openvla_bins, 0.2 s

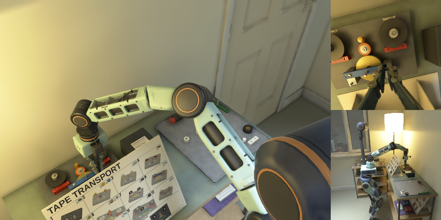R -250 211 1156, 0 71 70, 75 -46 47, 8. Base. Camera 1056, 0 -72 -70

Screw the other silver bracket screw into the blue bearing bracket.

128 128 128 128 157 156 0 128 128 128
